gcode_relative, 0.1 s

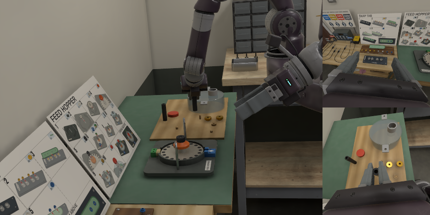R 335 -399 131, -11 -68 -72, -98 17 -1, 17. L 400 349 338, 85 -14 -50, -29 -93 -23, 94. Base. Camera 699 1215 678, -13 -93 -33, -98 18 -10

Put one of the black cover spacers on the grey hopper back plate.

T1 G91 G1 X8.0 Y13.9 Z5.9 A0.0 B-0.2 C4.0 S0.0
